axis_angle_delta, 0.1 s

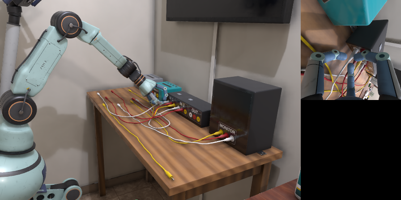R 631 -21 34, 62 -38 -68, 22 -75 62, 21, tips 0 -19 133, 14 8 131, -18 10 132. Base. Camera 45 -1046 436, 42 85 -31, 90 -44 1

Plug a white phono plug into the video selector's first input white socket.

position: -0.2 0.0 0.0; gripper: 2.3; thumb: 0.0 0.0 0.0; index: 0.4 0.3 0.1; middle: 0.0 0.0 0.0
base: 0.0 0.0 0.0
